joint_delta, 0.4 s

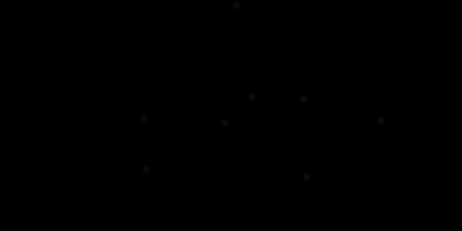R joints 105 -7 -123 92 -164 85 -56, 631 134 1210, 77 6 -64, 64 5 77, 0, tips 33 78 95, 28 110 121, 6 40 64, -10 38 59, -22 37 55. L joints -8 110 28 108 98 -68 29, 497 401 1348, 0 0 -100, -100 0 0, 96, tips 15 12 123, 21 -106 124, 4 -106 125, -13 -107 122, -28 -104 102. Torso joints 855. Base. Camera 462 -451 1687, 51 61 -60, 83 -54 16

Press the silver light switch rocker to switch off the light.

done
